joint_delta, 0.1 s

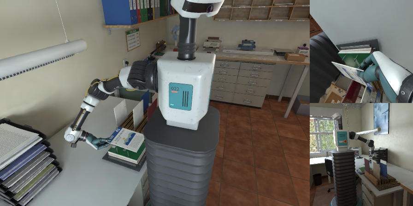R joints -39 62 69 109 -94 20, -19 -455 125, -50 87 5, 2 7 -100, 0, tips 15 39 124, 21 53 126, 5 52 124, -13 49 121, -26 53 107. Torso joints 439. Base. Camera 620 105 864, -80 -31 -51, -34 94 -4

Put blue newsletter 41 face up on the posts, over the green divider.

R514488492483491498500t501533483i498477489m500494497r501496498l500500500
